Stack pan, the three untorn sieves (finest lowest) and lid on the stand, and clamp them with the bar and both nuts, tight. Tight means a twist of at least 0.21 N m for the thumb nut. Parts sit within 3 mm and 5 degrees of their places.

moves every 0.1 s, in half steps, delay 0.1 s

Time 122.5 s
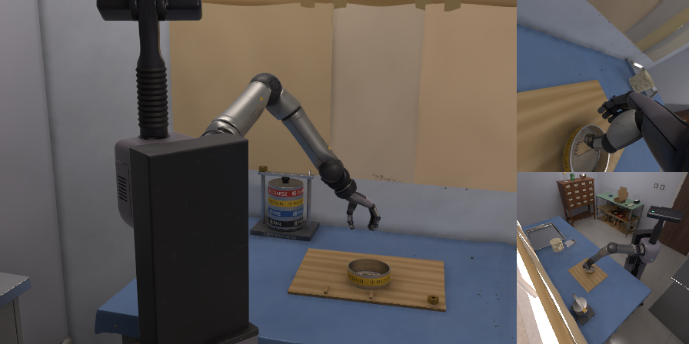C516 R575667685500600499599500510040t512514604i518566605m503565605r490566602e504566674

R498498499
R504500493501502498500t500499500m500501500e512500492
R526508464501510498500
R550518430500520500500
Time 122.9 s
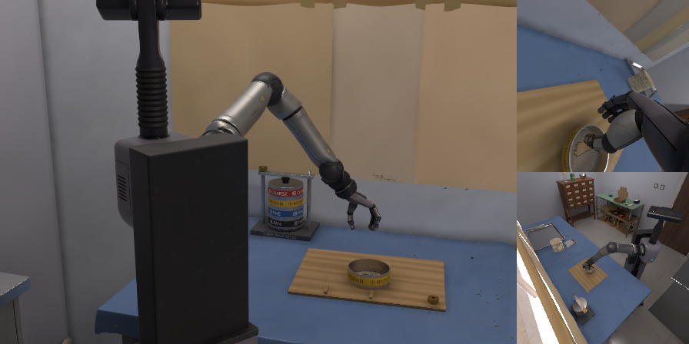C516 R576667684501600500600499509040t512513604i518566605m503566605r490566602e507566672

R571526403500528500500
R580530395500532500500
R582530391500532500500
R578528395500530500500
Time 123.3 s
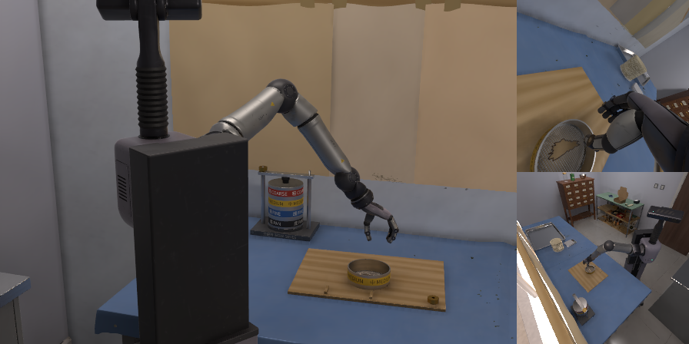C516 R588672670500600500600500494041t512513604i518566605m503566605r490566602e515569668

R559522416500524500500
R540514442498518499500
R526508461498512499500
R521506470498510499500
